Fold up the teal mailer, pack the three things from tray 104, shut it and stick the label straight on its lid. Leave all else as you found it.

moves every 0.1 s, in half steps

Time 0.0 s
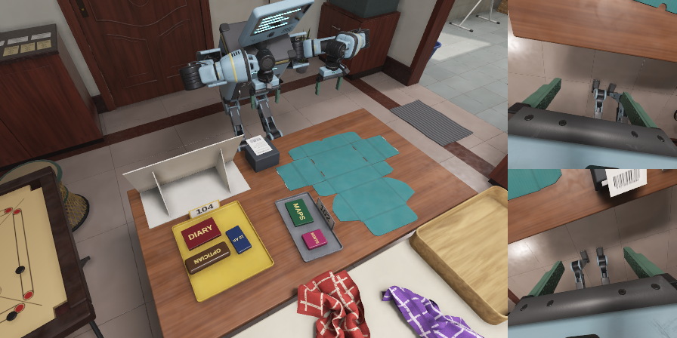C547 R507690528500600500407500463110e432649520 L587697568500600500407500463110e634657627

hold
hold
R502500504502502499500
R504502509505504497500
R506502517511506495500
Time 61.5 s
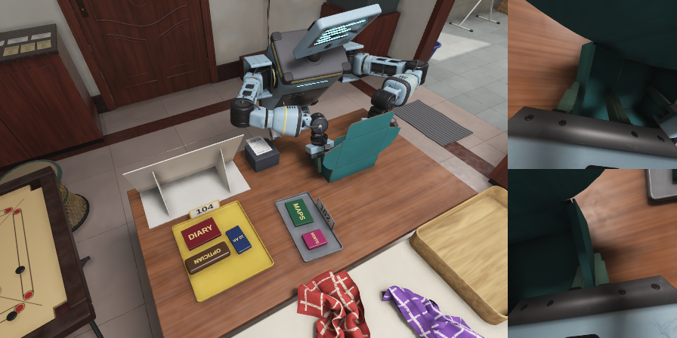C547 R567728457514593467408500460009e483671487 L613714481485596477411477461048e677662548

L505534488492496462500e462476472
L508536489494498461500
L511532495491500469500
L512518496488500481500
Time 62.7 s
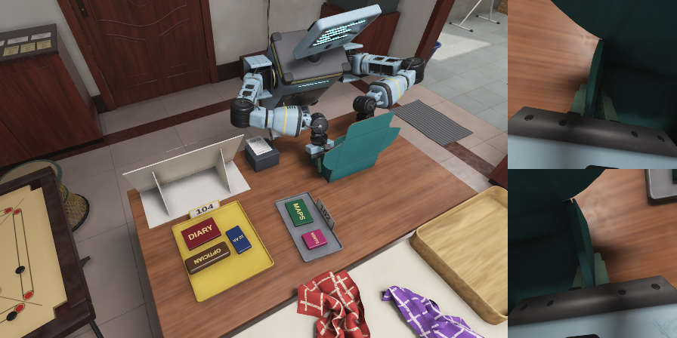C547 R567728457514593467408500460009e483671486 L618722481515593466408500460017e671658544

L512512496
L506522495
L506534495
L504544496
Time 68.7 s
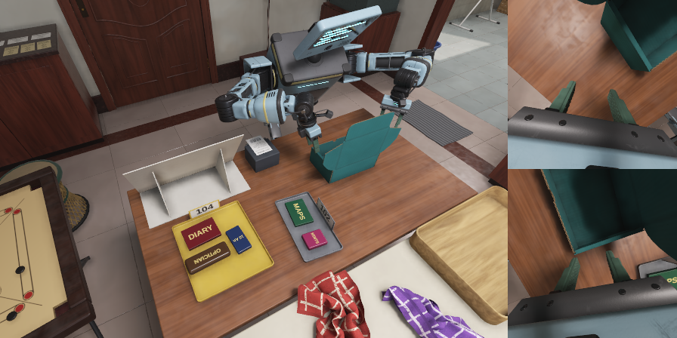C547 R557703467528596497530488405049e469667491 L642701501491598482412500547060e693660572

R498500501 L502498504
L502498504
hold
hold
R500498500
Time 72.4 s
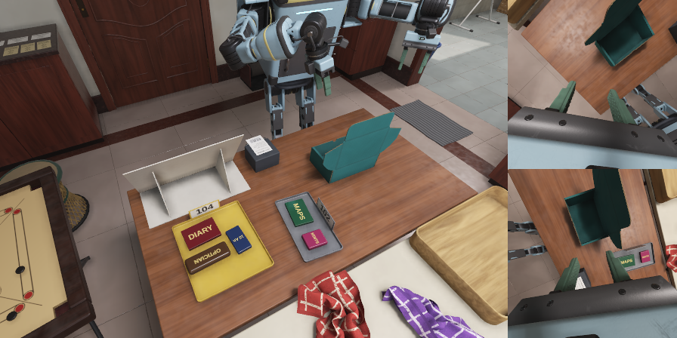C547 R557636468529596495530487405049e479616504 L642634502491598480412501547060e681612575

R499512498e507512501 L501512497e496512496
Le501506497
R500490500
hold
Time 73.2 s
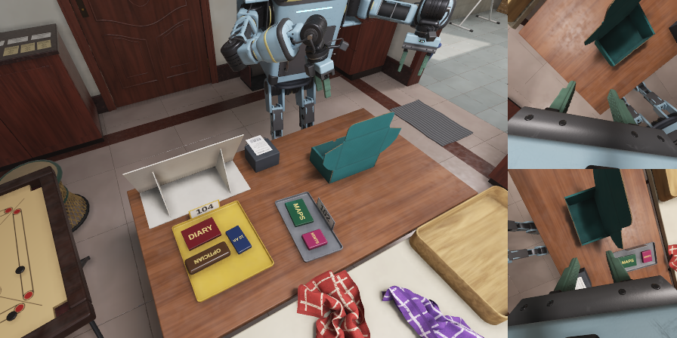C547 R556638467528596497530488405049e480617504 L642636501490598482412500547060e680613574

B505492495
B506490494
B508487492
B510484491
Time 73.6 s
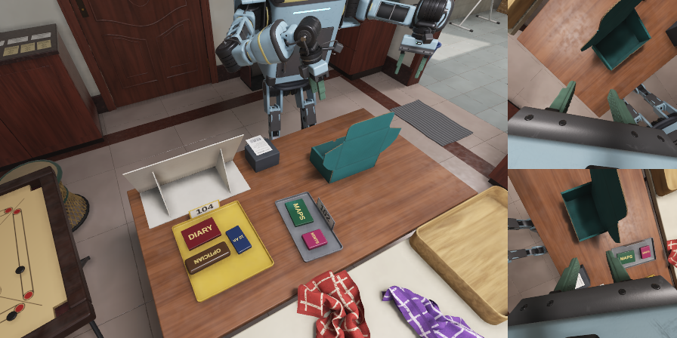C547 R551638463528596496528488405049e475617502 L637636496490598482413500549060e676613568

B512482490
B513480489
L500498500 B514477487
B515475485
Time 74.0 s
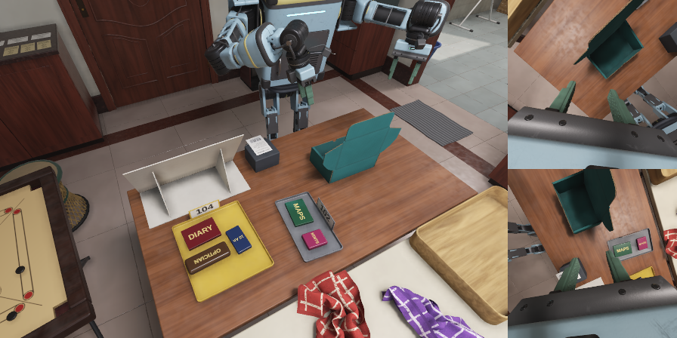C547 R539638456528596495525488404049e465617497 L626636485489598482414500552060e668613556

B517473484
B518471483
B519469483
B520468481
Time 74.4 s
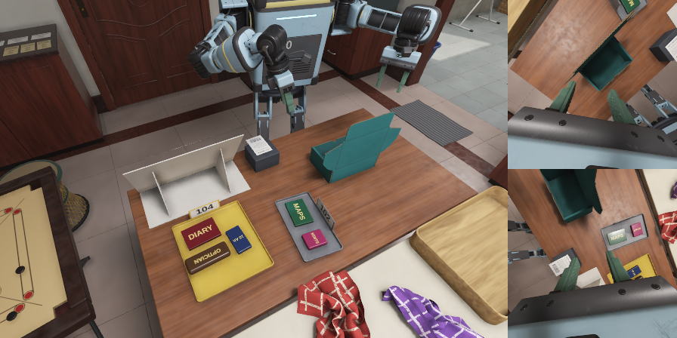C547 R522638446528596494520488403049e450617490 L611636471488598483417500556060e656613540

B522466480
B522464479
B523463479
B523462479
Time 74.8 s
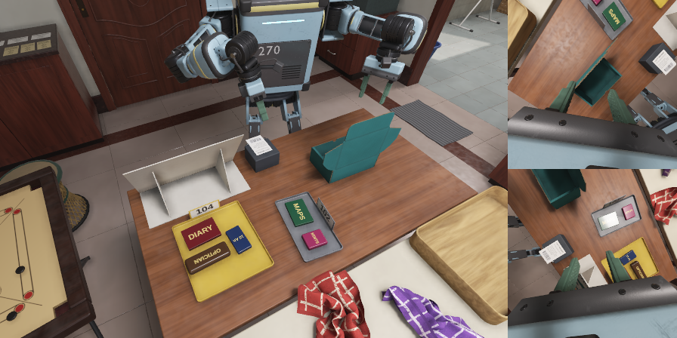C547 R500638434527596492514488402049e431617483 L590636454487598483421500561060e640613520

B524461478
B525460477
B525460476
B525459476
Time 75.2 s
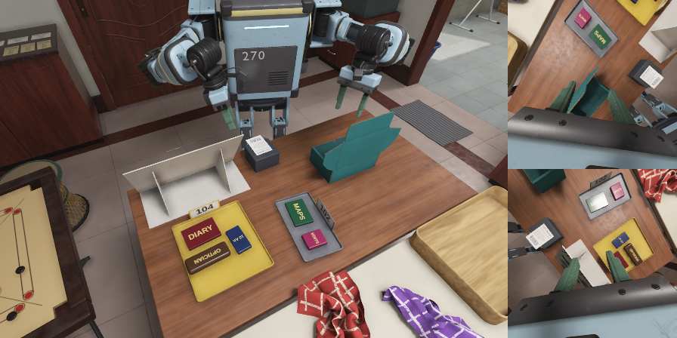C547 R475638423527596490507488401049e409617477 L566636437486598484425500566060e620613499

B525459477
B525459477
B525459476
B525459476
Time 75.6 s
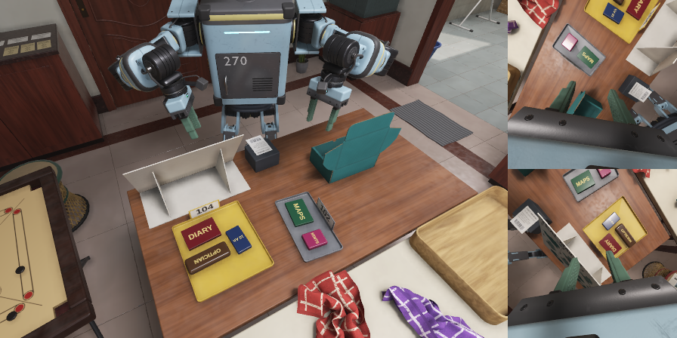C547 R449638414526596488500488401049e387617472 L540636421485598485430500571060e599613480

B525459477
B525460477
B524461477
B524462478
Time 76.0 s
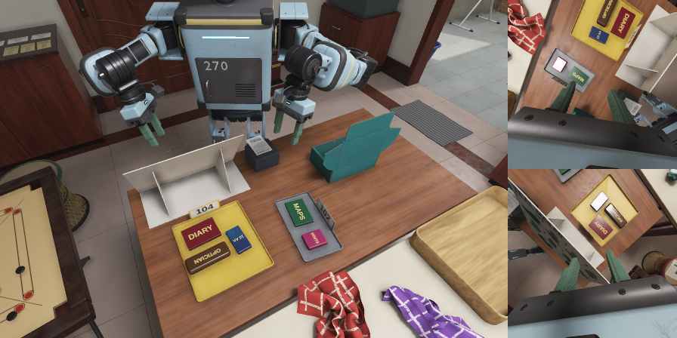C547 R422638406525596487493488401049e364617469 L514636407484598486435500576060e576613461

B523463479
B522464480
B521465480
B521467481
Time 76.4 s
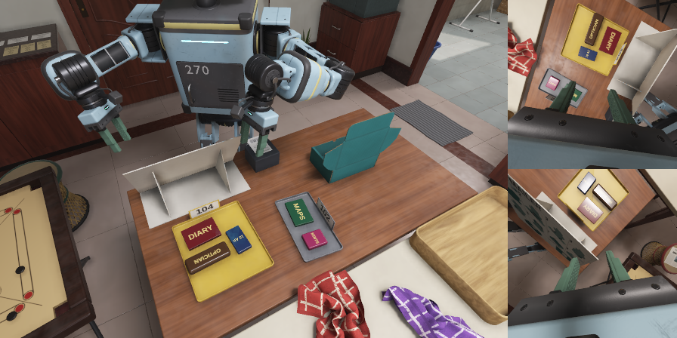C547 R397638401524596485487488402049e344617467 L489636396483598487440500580060e555613447

B520469482
B518471483
B517473484
B516475485
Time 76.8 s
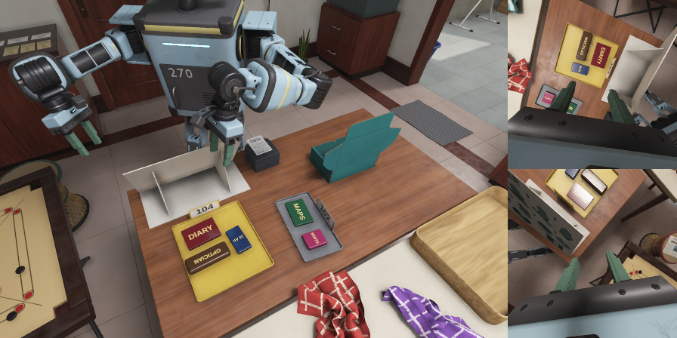C547 R377638398523596484482488402049e327617466 L469636388483598488444500583060e537613435

B514477487
B513479488
B512481489
B510484490
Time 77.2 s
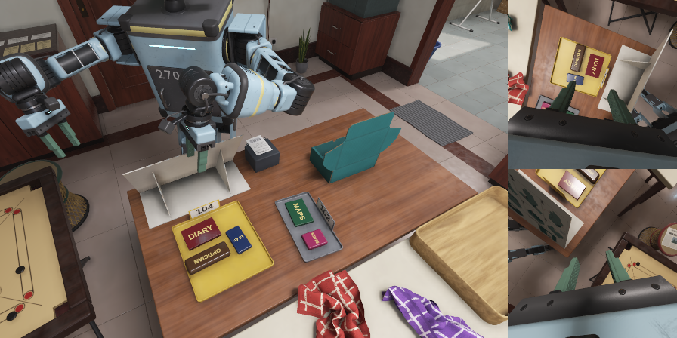C547 R362638396523596483478488403049e315617467 L453636383482598489447500585060e523613428

B508486492
B507489494
B506492495
B504494497
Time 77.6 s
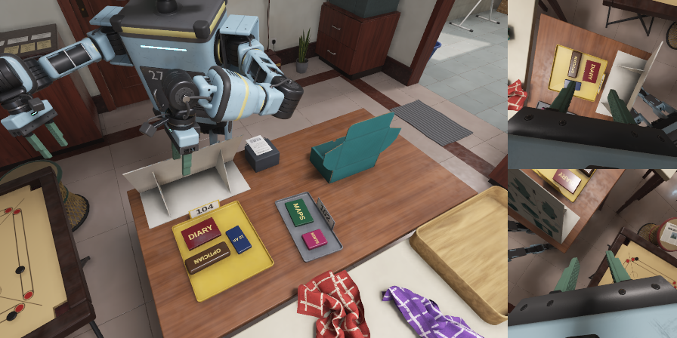C547 R354638396522596483476488404049e308617467 L445636381482598489449500586060e516613424

B502497498
hold
hold
hold
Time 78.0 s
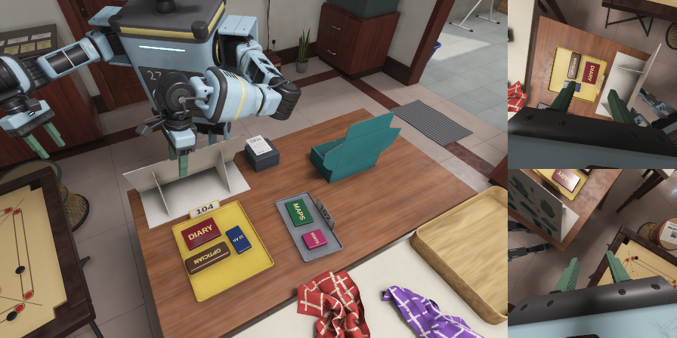C547 R353638396522596482476488404049e307617467 L444636380482598489449500586060e515613423

hold
hold
hold
hold
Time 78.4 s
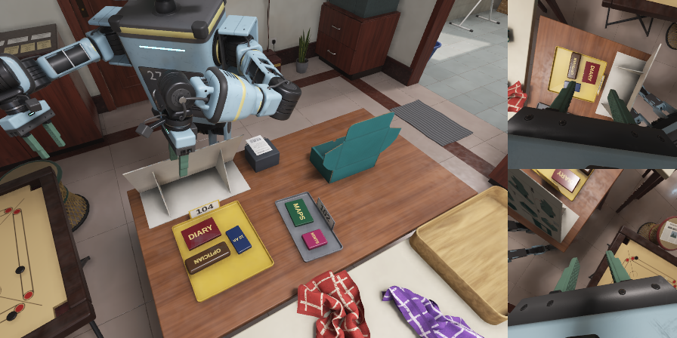C547 R353638396522596483476488404049e307617467 L444636380482598489449500586060e515613423

L497542499500500500539
L495584498
L495604498
L495600498
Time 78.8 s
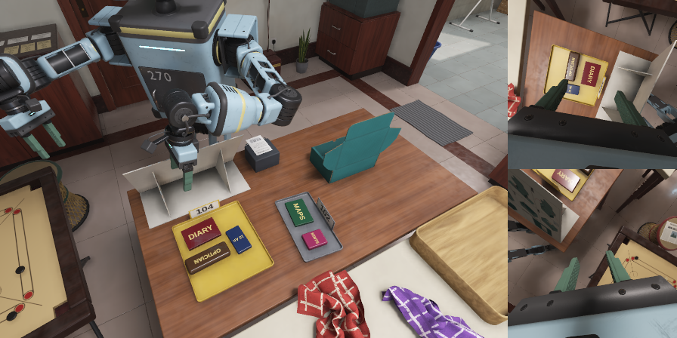C547 R353638396522596483476488404049e307617467 L443650380482598489449500586094e516620424

L494600501
L494600501
L494600501e502538508
L493600499
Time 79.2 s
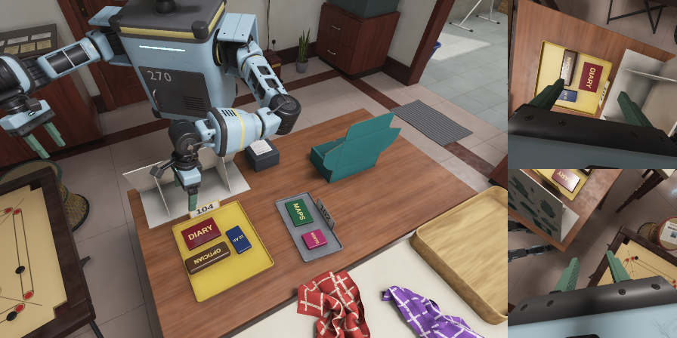C547 R353638396522596482476488404049e307617467 L441672380482598490449500586099e517630426

L495600498
L493602499
L496600500
L496600500
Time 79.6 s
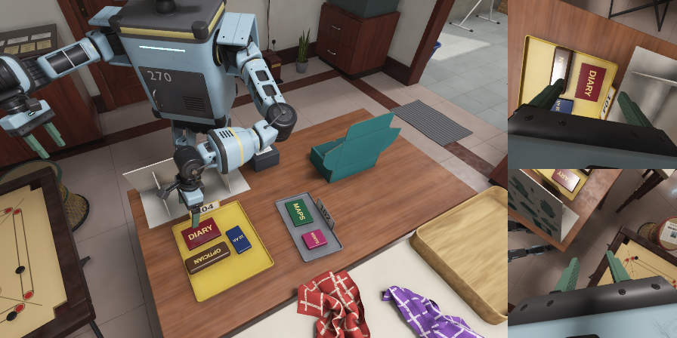C547 R353638396522596482476488404049e307617467 L440693379482598490449500586099e515639428

L496596500
L495586498499500498500e481530507
L496556500
L497524499
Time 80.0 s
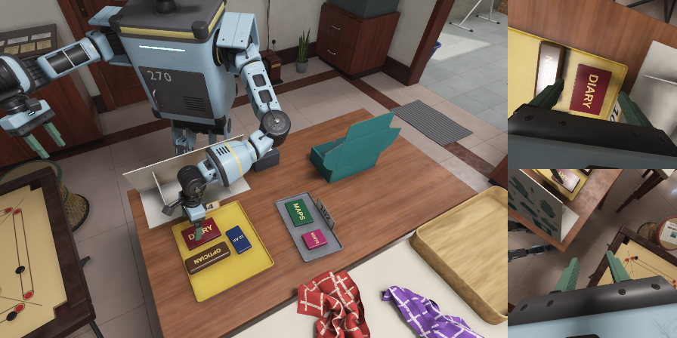C547 R353638396522596482476488404049e307617467 L439711379483598489449500586099e511646430

L500506500
hold
hold
hold
L493526499500502500504
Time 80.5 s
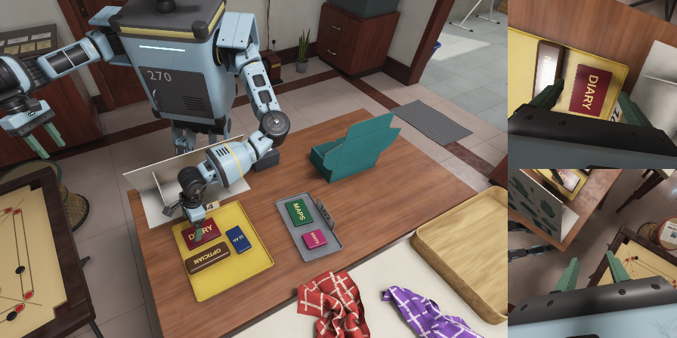C547 R353638396522596483476488404049e307617467 L439711379483598489449500586099e511646430

L487550497
L488558499500502500500
L494546496
L497544499
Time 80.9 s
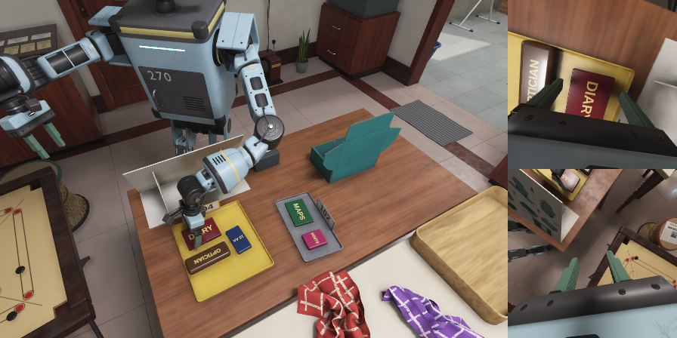C547 R353638396522596483476488404049e307617467 L437722379482598489450500587103e507651430

L500540500
L500524500
hold
L500500500
hold
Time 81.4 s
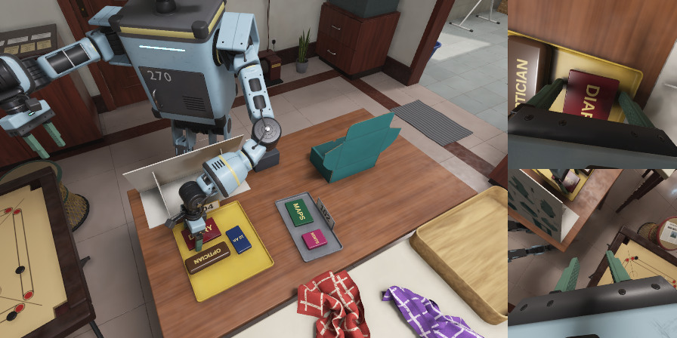C547 R353638396522596482476488404049e307617467 L437727379482598489450500586103e505653431

L500500500500500500476
hold
hold
hold
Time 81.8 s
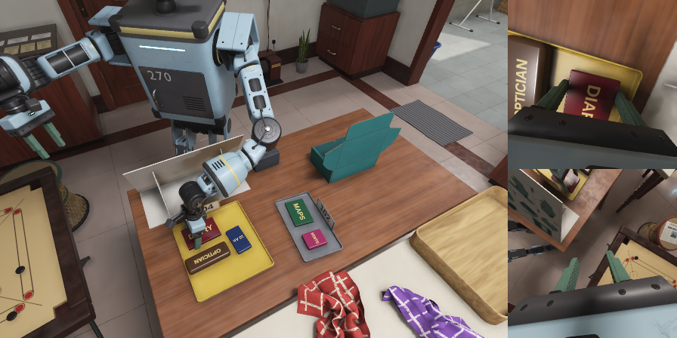C547 R353638396522596483476488404049e307617467 L436727379482598489450500586085e505653431

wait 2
L500496500500500500492
L500468500
L502438499
L508424503500498500500e529464490
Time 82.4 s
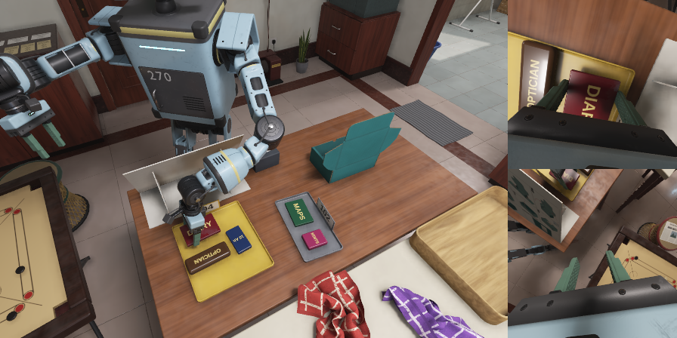C547 R353638396522596482476488404049e307617467 L437719379482598489450500586085e507651431

L519430515503496501500
L547450537503488501500
L574470555500480500500
L589486563500478500500
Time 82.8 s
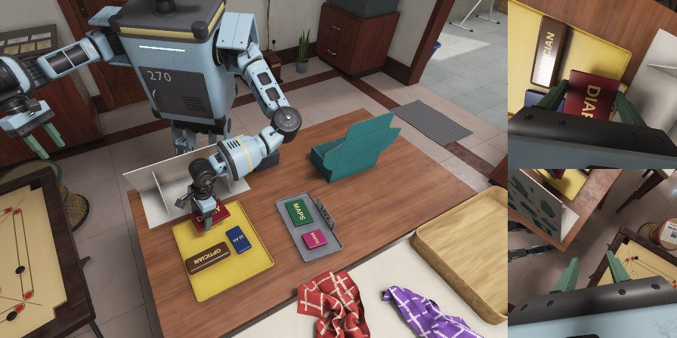C547 R353638396522596483476488404049e307617467 L449709387483598487441500581085e521646434

L589486563500478500500
L588488565500476500500
L588490565502476499500
L590488564502476499500
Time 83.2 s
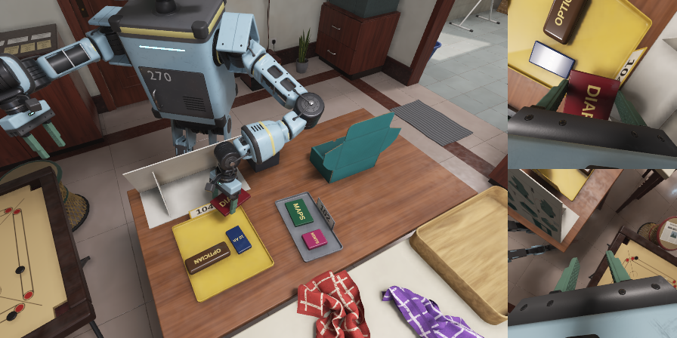C547 R353638396522596483476488404049e307617467 L468707401486598485428500569085e540641446

L590488564500476500500
L588488565500478500500
L588488564502478499500
L588488564502476499500
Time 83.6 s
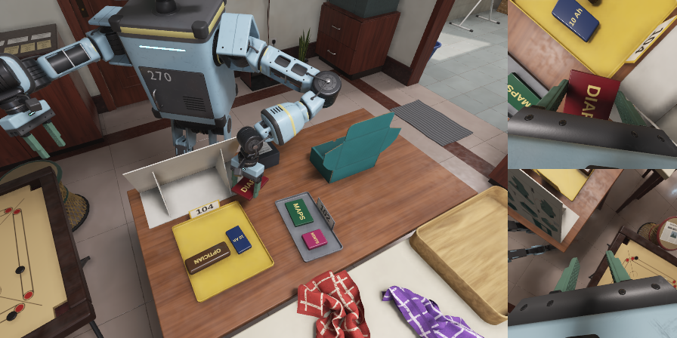C547 R353638396522596482476488404049e307617467 L487704415488598483417500555085e555630461

L590488564500476500500
L590488564500478500500
L590488564500478500500
L588488565500476500500
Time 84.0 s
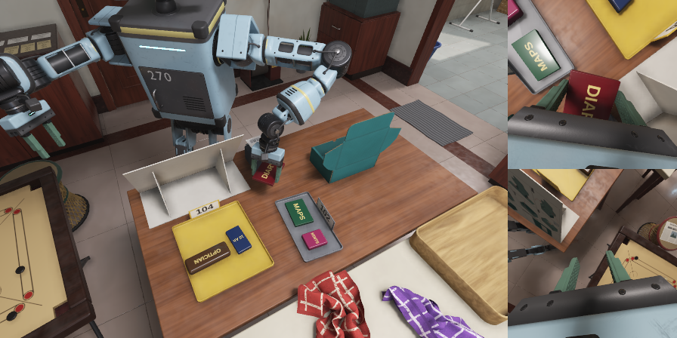C547 R353638396522596483476488404049e307617467 L506702429491598481408500540085e564612478

L590488564502476499500e512418579
L593490561502476499500
L593492556500476500500
L597494552500474500500
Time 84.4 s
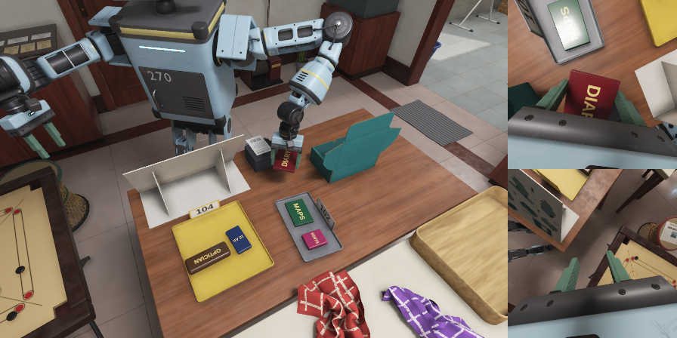C547 R353638396522596482476488404049e307617467 L526700442495598479403500522085e565595494

L600496548502472499500
L602498543502472499500
L605498539502472499500
L606500537499470498500e487466524
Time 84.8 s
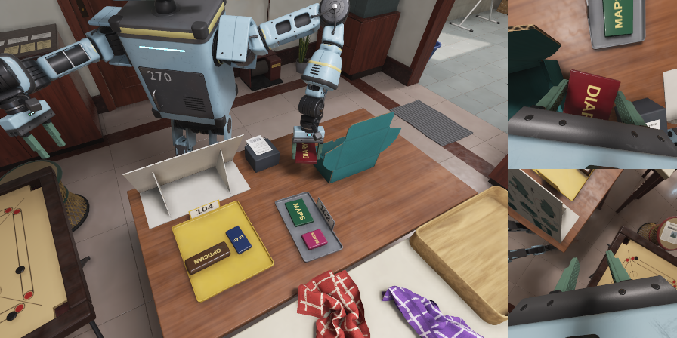C547 R353638396522596483476488404049e307617467 L548700451499598480400500501085e562583503

L604500538499470498500e489472514
L604500538500472500500e489474501
L606500539502472499500e491482496
L606500537501470497500e499502521
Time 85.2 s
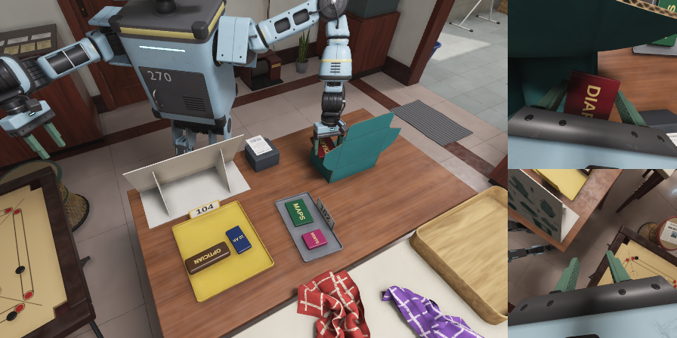C547 R353638396522596483476488404049e307617467 L570701459505598480402500479085e560578504

L604500538500470500500
L599500538500472500500
L589500536500474500500
L558500522500482500500
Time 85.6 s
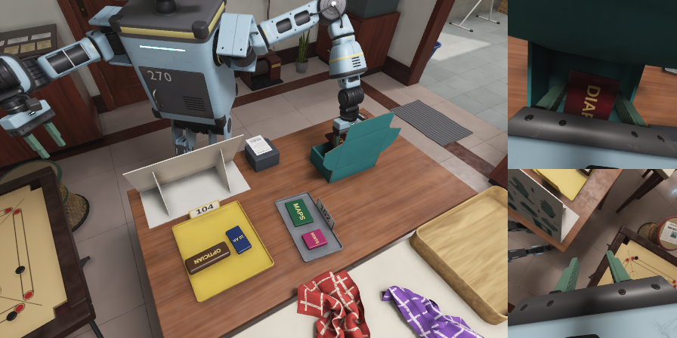C547 R353638396522596482476488404049e307617467 L590701466508598481408500460085e561583514

L527500509
L507500501502498499500
hold
hold
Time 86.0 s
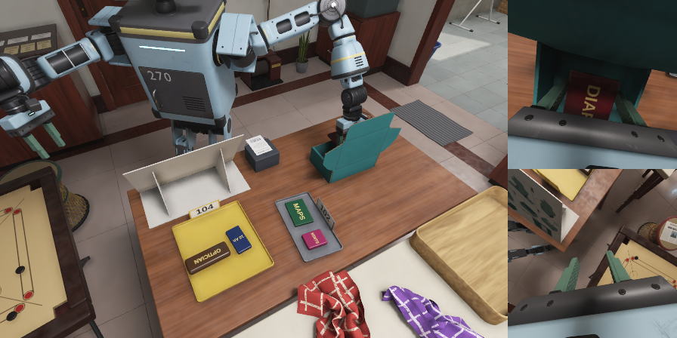C547 R353638396522596483476488404049e307617467 L592701467509598482409500459085e561585515

hold
L511514481500502500500
L520532463
L516554465
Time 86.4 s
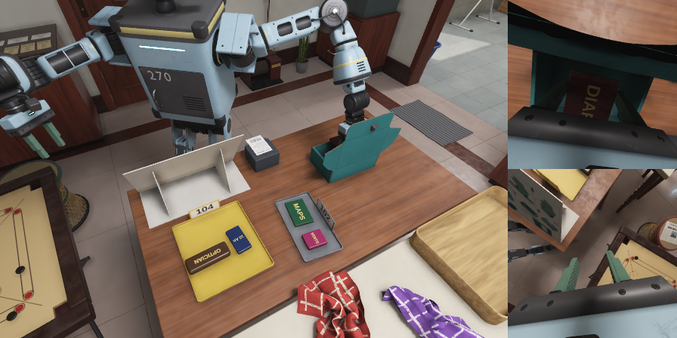C547 R353638396522596482476488404049e307617467 L595706462508598481409500459085e563589512

L508570480
L504578494
L500574500
L501560502498502501500
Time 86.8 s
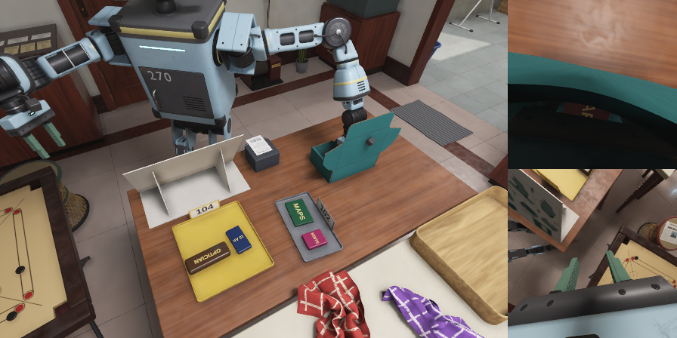C547 R353638396522596482476488404049e307617467 L595722460508598481408500460085e566600504

L501544502
L500534500500500500500
L498530501
L498520501
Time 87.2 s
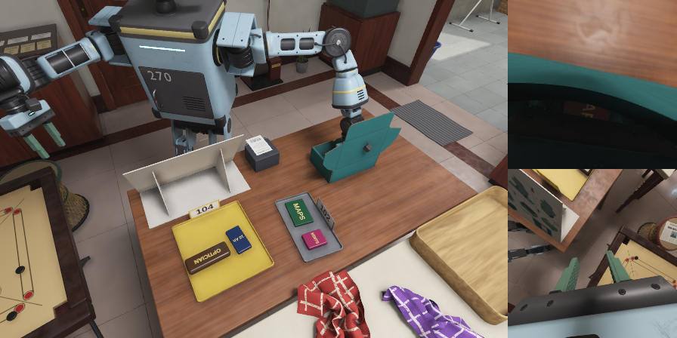C547 R353638396522596482476488404049e307617467 L595729460508598481408500460085e567607501

hold
hold
hold
L500500500
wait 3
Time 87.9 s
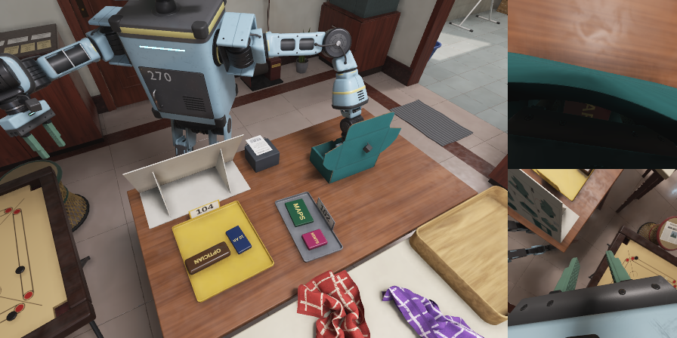C547 R353638396522596483476488404049e307617467 L595729460508598481408500460085e567607500

L500500500500500500515
hold
hold
hold
L500498500
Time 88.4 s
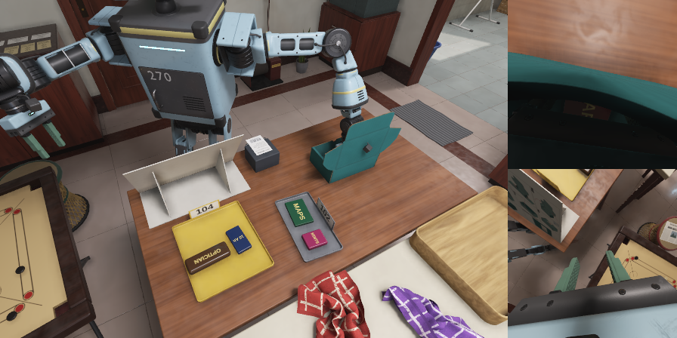C547 R353638396522596483476488404049e307617467 L595729460508598481408499460100e567607501

L499466503
L499424507
L498398510
L493394508500502500500
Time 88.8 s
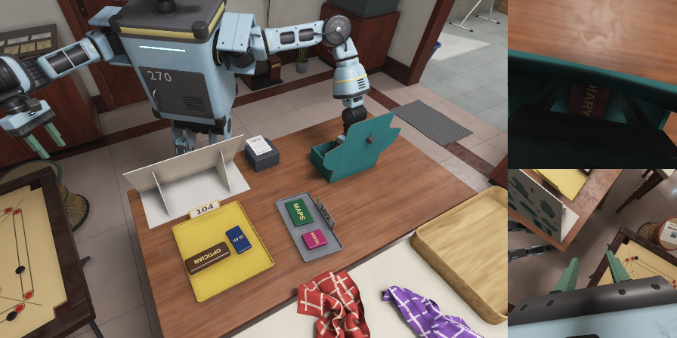C547 R353638396522596482476488404049e307617467 L595716462508598481408500460100e566597507

L470410499503502501500
L442434491505500502500
L415464482506498504500
L397486478506498504500
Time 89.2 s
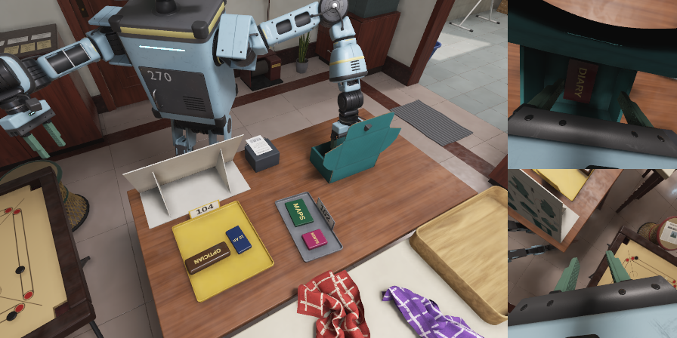C547 R353638396522596483476488404049e307617467 L584701460507598484408500460100e561582507

L387498476509498504500
L385502475510496506500e491482451
L387502476509496504500e501502475
L387502476507496505500
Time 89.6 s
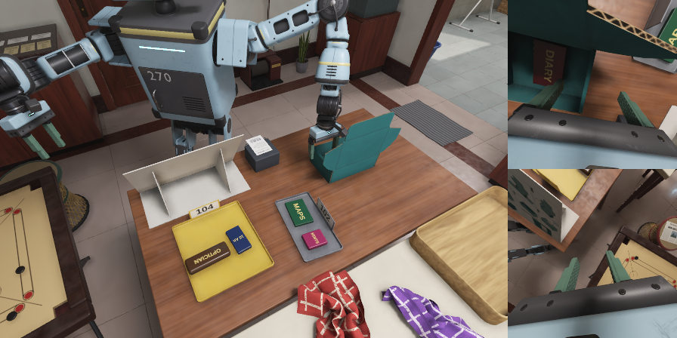C547 R353638396522596483476488404049e307617467 L560701455504600491409500459100e559577497

L390500477507496505500
L389502475509496504500
L393502464509496504500
L397506451506496504500
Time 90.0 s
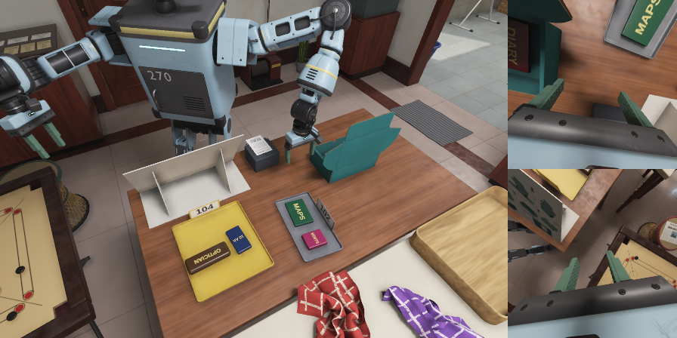C547 R353638396522596483476488404049e307617467 L536700449501600497410500456100e562585492

L406510437504496503500
L416512426504496503500
L426514414501496502500
L432516409500496500500
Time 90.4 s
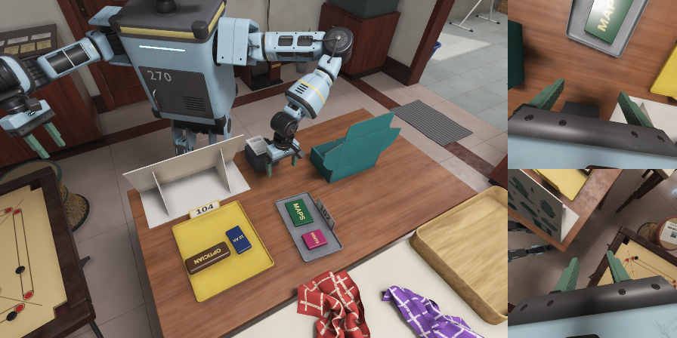C547 R353638396522596482476488404049e307617467 L518702434500600500411500454100e564606480

L436516407500496500500
L436514407
L436514407498498501500
L436516407498496501500e445586429
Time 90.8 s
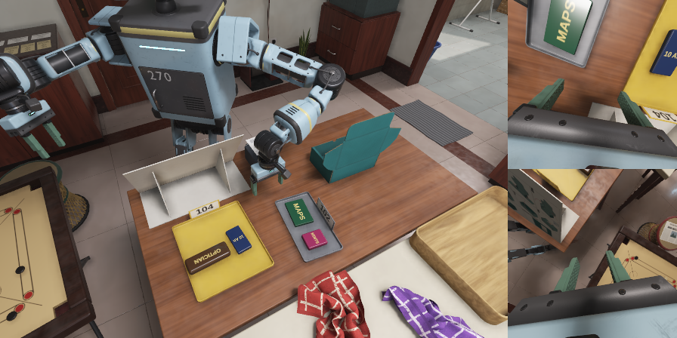C547 R353638396522596482476488404049e307617467 L504705414499600500412500452100e558630466

L436518407e437570427
L436516407499498498500e428564427
L436514407499496498500e421556432
L435516410e415546433
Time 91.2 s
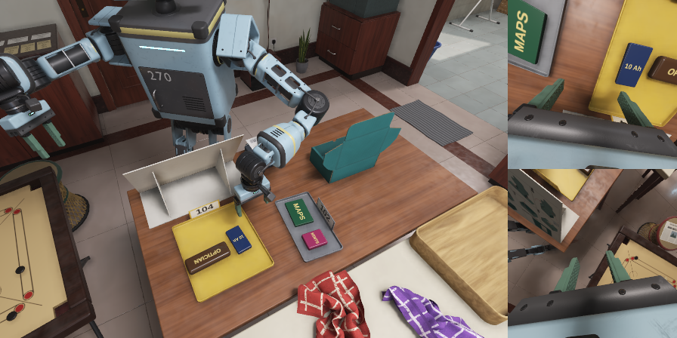C547 R353638396522596483476488404049e307617467 L490709394500600501413500450100e542644450

L437514411498498501500e415532437
L443516417498498501500
L460510442
L481506471499498498500
